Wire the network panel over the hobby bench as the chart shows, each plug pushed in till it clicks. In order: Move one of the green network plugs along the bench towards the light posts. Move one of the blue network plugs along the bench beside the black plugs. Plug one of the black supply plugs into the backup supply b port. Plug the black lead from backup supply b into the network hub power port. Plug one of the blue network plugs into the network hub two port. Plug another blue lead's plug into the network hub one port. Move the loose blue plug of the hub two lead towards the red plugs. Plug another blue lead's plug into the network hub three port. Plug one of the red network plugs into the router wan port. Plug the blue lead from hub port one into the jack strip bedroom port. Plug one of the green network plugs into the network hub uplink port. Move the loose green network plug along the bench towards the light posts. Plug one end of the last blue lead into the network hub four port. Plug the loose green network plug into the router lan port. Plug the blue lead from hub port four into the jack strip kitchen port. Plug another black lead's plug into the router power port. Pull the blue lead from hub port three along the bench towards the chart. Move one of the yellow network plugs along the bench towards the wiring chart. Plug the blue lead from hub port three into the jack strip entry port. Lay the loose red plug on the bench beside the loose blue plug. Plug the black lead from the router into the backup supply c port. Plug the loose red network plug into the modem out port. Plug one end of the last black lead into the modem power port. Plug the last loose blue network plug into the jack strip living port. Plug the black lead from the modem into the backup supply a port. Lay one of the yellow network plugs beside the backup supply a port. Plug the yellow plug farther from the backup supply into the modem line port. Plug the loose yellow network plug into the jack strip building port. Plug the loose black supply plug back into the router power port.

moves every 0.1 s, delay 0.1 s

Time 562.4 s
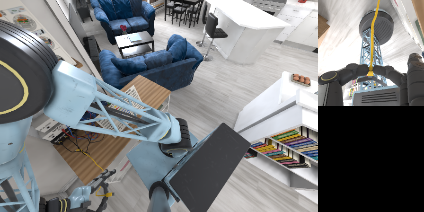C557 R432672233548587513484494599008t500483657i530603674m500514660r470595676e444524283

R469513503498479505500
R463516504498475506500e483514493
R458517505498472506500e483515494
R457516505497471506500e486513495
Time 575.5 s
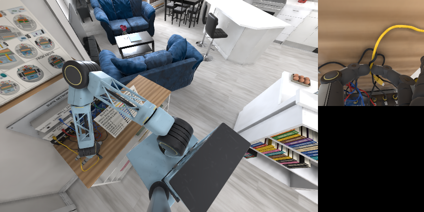C557 R363737300462591517439489422000t500486658i530618662m500509661r470619662e416580349

Rt500510494i500492506r500492506
Ri500492505r500492505
R500499500i500492505r500492505
R500498500i500492505r500492505
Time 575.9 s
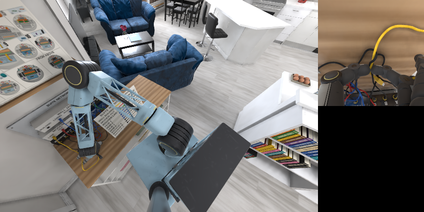C557 R363737300462591517439489422000t500487658i530608669m500509660r470609668e416580349

R500497500i500492505r500492505
Ri500492505r500492505
Ri500493504r500491504
hold
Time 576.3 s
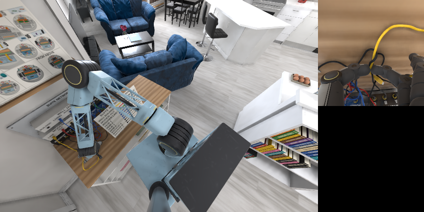C557 R363736300462591517439489422000t500487658i530600674m500509660r470601673e416579349

Ri500498501r500495502
Ri500499500
hold
R501498500i500499500
R501495500500501500500i500498501
R502492501500504500500
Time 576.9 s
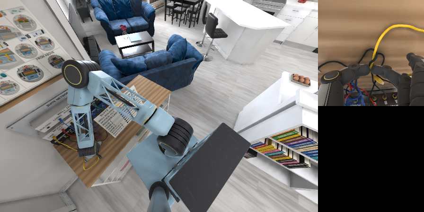C557 R363736300462591517439489422000t500487658i530596676m500509660r470595676e417578348

R503490503500506500500
R503488505500507500500i500499500
R504486506500509500500
R505486506500509500500
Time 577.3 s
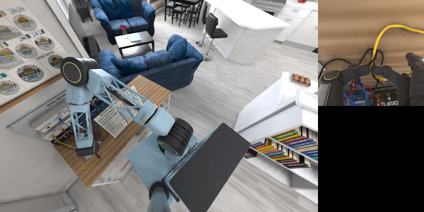C557 R364731302463591521432489428000t500487658i530594677m500509660r470595676e419574348

R505486506500509500500
R504490505500507500500
hold
hold
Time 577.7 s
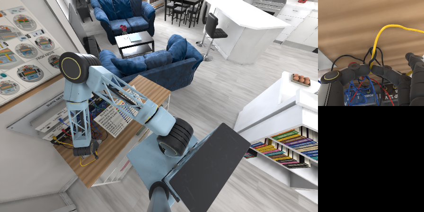C557 R365726304466591524424489436000t500487658i530594676m500509660r470595676e420571348

hold
hold
hold
hold
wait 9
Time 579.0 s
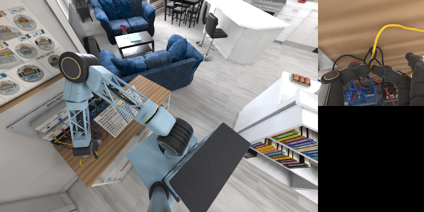C557 R365726304466591525424489436000t500487658i530594676m500509661r470595676e420571348

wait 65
R501498500
R498496500500500499500
R495493500501500499500
R491489500
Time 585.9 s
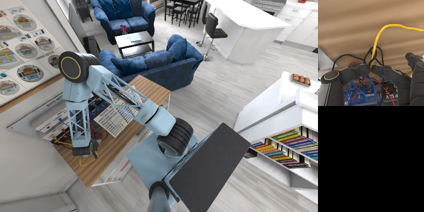C557 R364725304467591525424490436000t500487658i530594676m500509660r470595676e420569347

R488485500501500499500
R485483501501501499500
R484481501501501499500
R485479500501501499500
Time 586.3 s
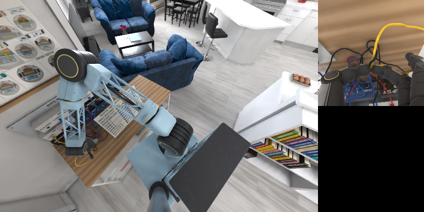C557 R359719304468591527423492436000t500487658i530594676m500509660r470595676e422564344

R485478500502501499500
R486478500502501498500
R486479500502501498500e504492496
R486479502502501499500
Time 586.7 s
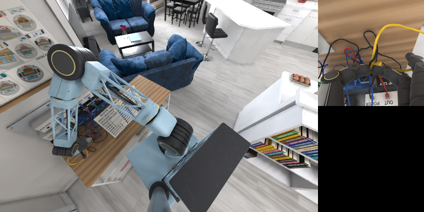C557 R353710304471591529422495437000t500487658i530594676m500509660r470595676e423559341

R487478502502501499500
R487478500502501499500
R488479501503501499500
R490481502503501499500
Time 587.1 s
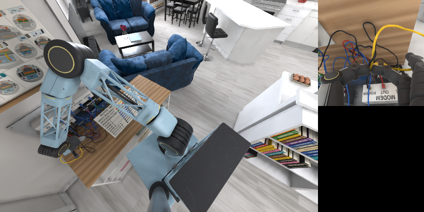C557 R347700305473591532422498438000t500487658i530594676m500509660r470595676e425555339

R492484501502501499500
R493488500501500499500
R495492500501500499500
R497495501
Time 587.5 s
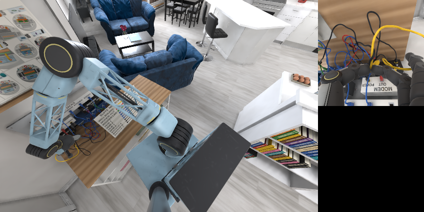C557 R343694305474590535421501438000t500487658i530594676m500509660r470595676e426553337

R499497500
hold
hold
hold
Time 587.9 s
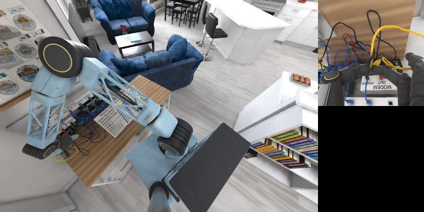C557 R343693305475590535421502439000t500487658i530594676m500509660r470595676e426553337

hold
hold
R501502500
R503504499499500500500
R506508497498499500500e499504505
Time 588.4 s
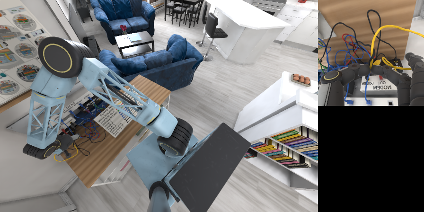C557 R344694305475590535421502439000t500487658i530594676m500509660r470595676e425553337

R508512495498499500500e498506506
R511517494497500500500
R512521492496500500500
R513522492495500500500
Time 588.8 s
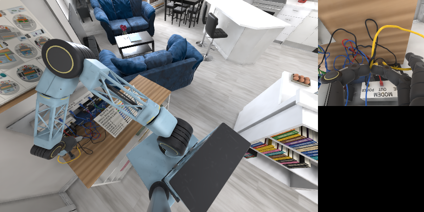C557 R348701303474592531422499438000t500487658i530594676m500509660r470595676e424556339

R514523493495500500500
R514524493495501500500e495514509
R513524492495501499500
R512523493494502499500
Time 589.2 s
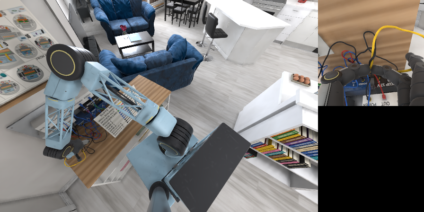C557 R353712299475594524421495439000t500487658i530594676m500509660r470595676e422562342

R513523493494503499500
R512522494495504499500
R511521494496504499500
R509517495496504499500
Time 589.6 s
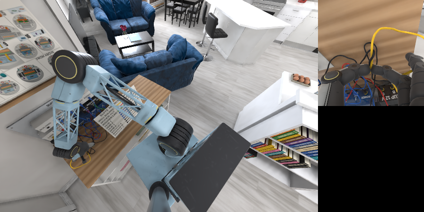C557 R358722296477596519418492444000t500487658i530594676m500509660r470595676e419568344

R507512496497504499500e497512506
R505508498498504499500
R503505499498503500500
hold
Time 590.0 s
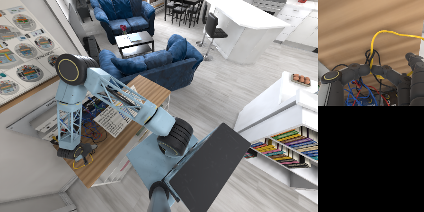C557 R361726295479596516415490449000t500487658i530594676m500509660r470595676e418571345

hold
hold
hold
Ri500506497r500506497
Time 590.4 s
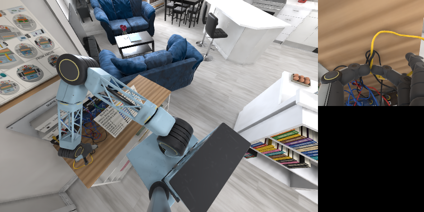C557 R361726295479596516415490449000t500487658i530594676m500509660r470595676e418572346

Ri500510495r500510495
hold
Ri500509495r500509495
Ri500509494r500509494
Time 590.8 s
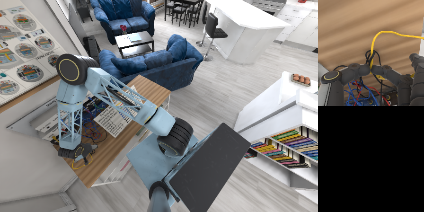C557 R361726295479596516415490449000t500487658i530604671m500509660r470605671e418572346

Ri500509494r500509494
Ri500509494r500509494
Ri500509494r500509494
Ri500508494r500508494
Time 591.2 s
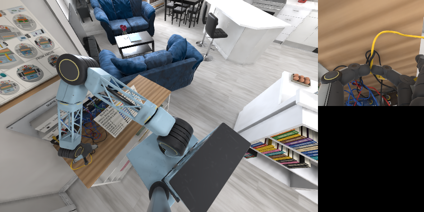C557 R361726295479596516415490449000t500487658i530615664m500509660r470616664e418572346

Ri500507494r500508494
Ri500506495r500506495
Ri500503497r500505496
Rr500503497
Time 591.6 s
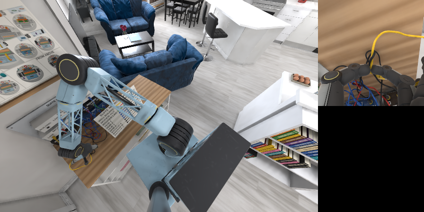C557 R361726295479596516415490449000t500487658i530622658m500509660r470624658e418572346

R500500500500500499500i500501500r500503497
R500500500500499498500i500500501r500503497
R501499501500498496500i500501500r500503497
R502499503501497492500i500502498
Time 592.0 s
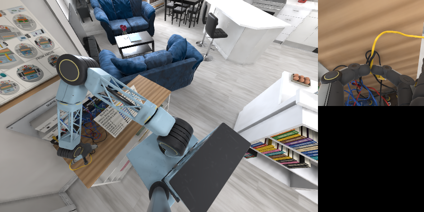C557 R361726295482597516415493448000t500487658i530623658m500509660r470625657e418572346

R502499505502495489500i500503497
R501499505502494486500i500503497r500503497
R502499507502494484500i500503497
R503499508502494482500r500503497
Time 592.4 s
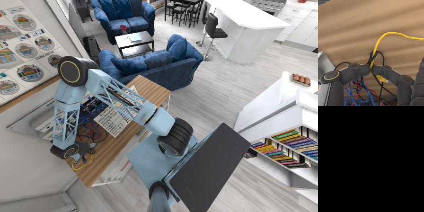C557 R362725297500598518420511441000t500487658i530624657m500509660r470626656e417576346

R503499509503494483500i500503497r500503497
R503499510503494484500e491519498
R503499510503496486500e492518499
R503499510503497490500
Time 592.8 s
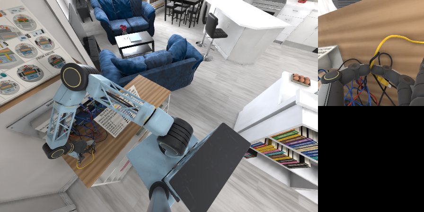C557 R364725302522595523431531435000t500487658i530625657m500509660r470628654e413584346

R502499507502498493500i500503497
R502499504501499495500
R501500503501500497500
Ri500503497
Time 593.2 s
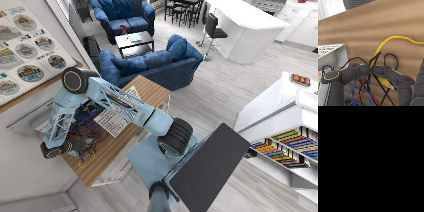C557 R365725304529593525435538434000t500487658i530625657m500509660r470628654e412587345

R501500500
hold
Ri500503497
hold
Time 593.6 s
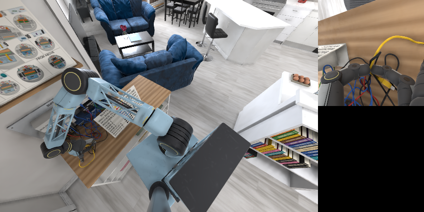C557 R365725304529592525435538435000t500487658i530626656m500509660r470628654e412587345

Ri500503497
R501499501i500503497
R501499503500501500500
R501500505501503499500
R501500508502505499500
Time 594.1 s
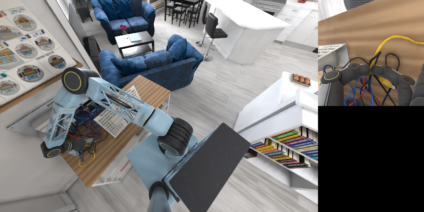C557 R365725305530592525433539436000t500487658i530627654m500509660r470628654e412587345

R501500510502507499500
R501499512502508500500
R501500513502510500500
R501500513503511499500
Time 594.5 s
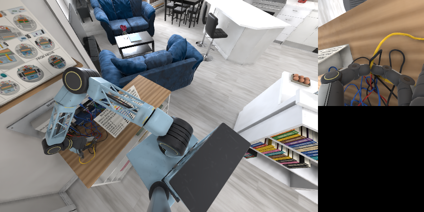C557 R365725310533591524426541446000t500487658i530628654m500509660r470628654e412587347

R500500512503510499500e501504504
R500499510503510500500e502503505
R500499508502509500500
R500499506502507500500
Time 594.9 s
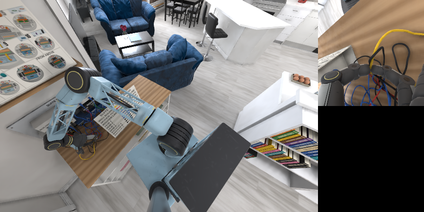C557 R365724314537590523420543458000t500487658i530628654m500509660r470628654e413588348

R500500504501504500500
R501500502501503500500
R501500501
hold
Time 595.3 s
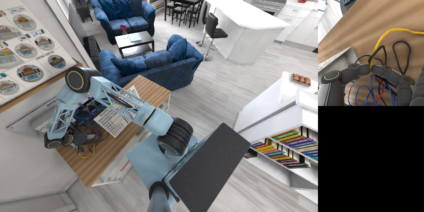C557 R365724315538590522418544464000t500487658i530628654m500509660r470628654e413588348

hold
hold
R500499501500501501500
R500497500501502503500
R499495499502504507500
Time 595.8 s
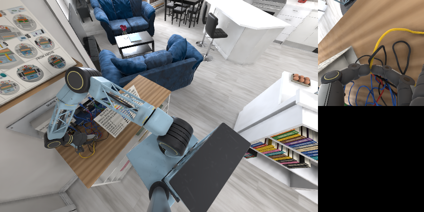C557 R365724315538590522417543464000t500487658i530628654m500509660r470628654e413587349

R498494498504506511500
R498492496505508514500
R498491494506510516500
R498492493507510517500e506471486
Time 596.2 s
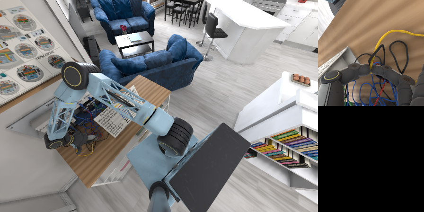C557 R364722314524594525408530475000t500487658i530628654m500509660r470628654e416576345

R497493492508509518500e504473481
R497494492508508517500
R498495491507507515500
R499496492506506513500
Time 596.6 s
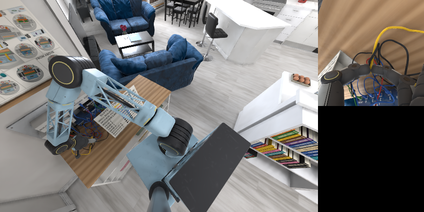C557 R362719311504594534401508490000t500487658i530628654m500509660r470628654e417566336

R499497494505505510500
R499498496503503507500
R500499498502501504500
R501499500501501502500
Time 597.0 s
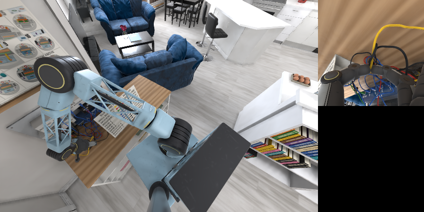C557 R361718309494592539400495496000t500487658i530628654m500509660r470628654e416563329

hold
hold
R500500499
hold
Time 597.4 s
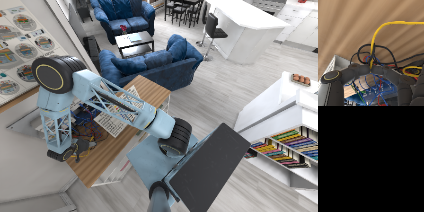C557 R361718308493591540400494497000t500487658i530628654m500509660r470628654e416562329

hold
hold
hold
hold
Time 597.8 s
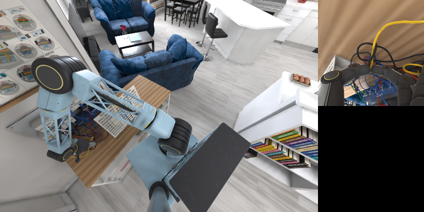C557 R361718308493591540400494497000t500487658i530628654m500509660r470628654e416562329

hold
R500501500500501500500
R500503499500503500500
R500506497500505501500
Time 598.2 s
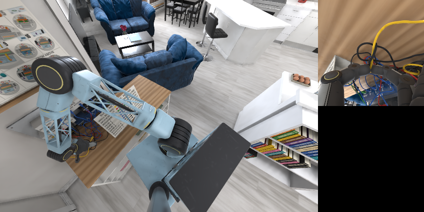C557 R361719308494591540400494499000t500487658i530628654m500509660r470628654e415563328

R500509496501508502500
R500512495501510502500
R500515494500511502500
R500518493500512502500e489519495
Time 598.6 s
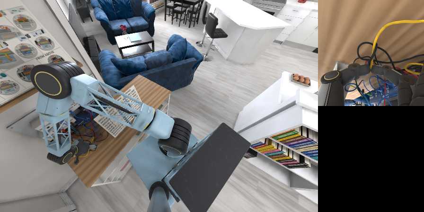C557 R361724306498591541401492512000t500487658i530628654m500509660r470628654e412568325

R500518493501512502500e489520495
R499519493501511502500
R499518494501509503500
R499518494500507503500
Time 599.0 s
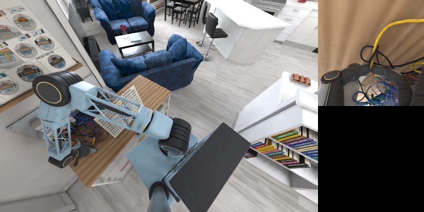C557 R361731303502590543404489527000t500487658i530628654m500509660r470628654e408574323

R500516495500506502500
R500513496501504501500
R499510496501502501500
R500507497500501501500
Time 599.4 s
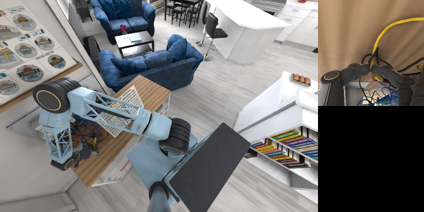C557 R361738301503590544407486534000t500487658i530628654m500509660r470628654e404581319

R500504498
hold
hold
hold
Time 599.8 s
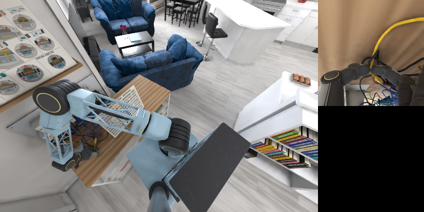C557 R360739300502590543407486535000t500487658i530628654m500509660r470628654e404582319

hold
Rt500497500i500496503m500505500r500497503
Rt500493500i500496504m500509499
Rt500489500m500514499
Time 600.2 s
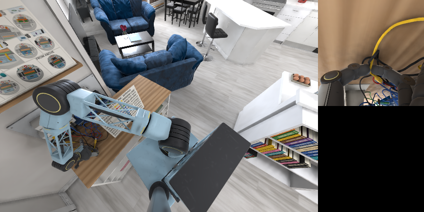C557 R360739300502590543407486535005t500485658i530623658m500513660r470626656e404582319

Rt500488500i500501499m500513499
Rt500494500i500500499m500506500
Ri500501499m500501501
Ri500504496m500498501
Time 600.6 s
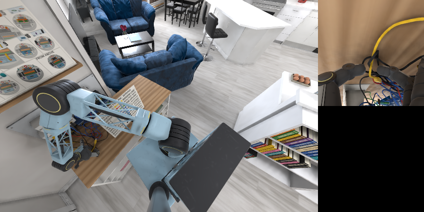C557 R360739300502590543407485535025t500475658i530621660m500523660r470625657e404582319

Rt500501500
Ri500505495
Ri500505495
Ri500506494
Ri500505494
R500499500i500505494
Ri500503497
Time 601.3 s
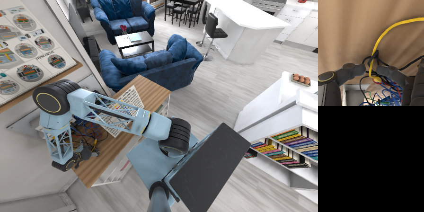C557 R360739300502590543407486535022t500476658i530623658m500522660r470625657e404582319

Ri500503497
Ri500502498
hold
R501498500
R501496500i500503497
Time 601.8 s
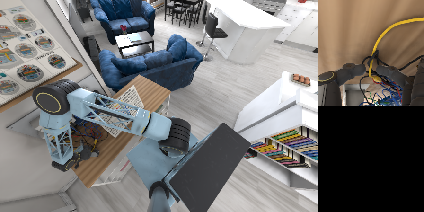C557 R360739300502590543407485535022t500476658i530622660m500522660r470625657e404581319

R503491499499500498500i500504496
R507486497498500497500
R513483496498499496500e507488509
R519481495499496495500i500504496e508485509
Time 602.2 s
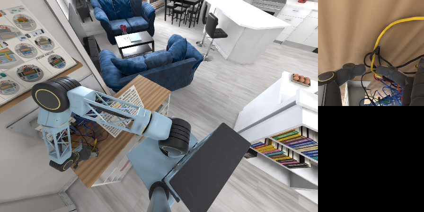C557 R364733299505591541407490534022t500476658i530622660m500522660r470625657e406577321

R518480499499491497500
R512480508500485500500i500503497
R502484517500482502500
R492491522501481503500
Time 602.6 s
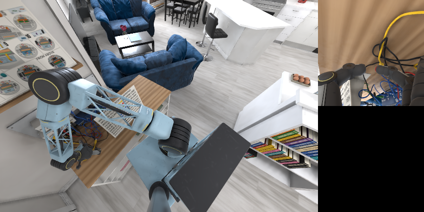C557 R368726302497591541402490515022t500476658i530621660m500522660r470625657e411567324

R485497523501482503500i500503497e508492512
R483501521500484502500
R485504519499487502500i500503497
R488504515500489502500i500503497
